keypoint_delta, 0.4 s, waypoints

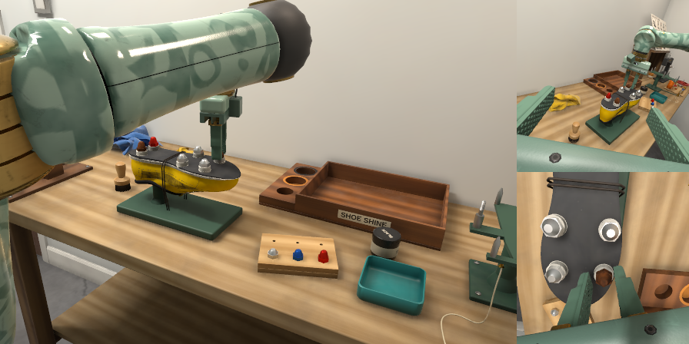R -72 271 758, 0 100 1, 14 -1 99, 27. L -528 134 794, 97 7 25, 25 1 -97, 110. Base. Camera 1189, 1 38 92, 100 -3 0

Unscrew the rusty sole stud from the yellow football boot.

R500500500466499525536500475 L500500500 B500500500
